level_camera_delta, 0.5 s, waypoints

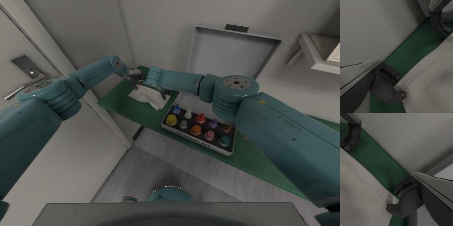R -19 471 470, 0 100 0, 46 0 89, 33, tips 15 23 124, 21 71 126, 4 71 125. L -197 471 559, 0 100 1, -46 1 -89, 33, tips 15 -23 124, 21 -71 125, 4 -71 125. Base. Camera 490, 0 81 59, 100 0 0

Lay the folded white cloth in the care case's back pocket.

R500502500499500501501t500499500i501500500m500500500 L500502501500500500499t500500500i500499500m500500500 B500500500
